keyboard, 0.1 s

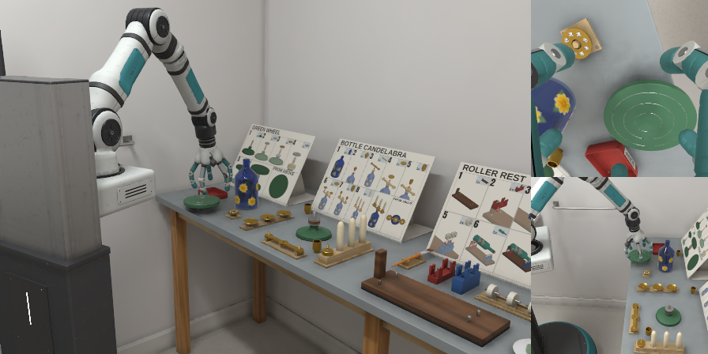R -188 479 1734, 9 98 15, -77 -3 64, 119, tips 0 -69 147, 62 -20 147, 39 54 147, -39 54 147, -62 -20 147. Camera 601, 0 25 97, 100 -1 0

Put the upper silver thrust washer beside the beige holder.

> d17 r1 s17 i2 l1 x17 thumb 0 3 0 index -3 1 0 middle -2 -3 0 ring 3 -3 0 little 3 1 0
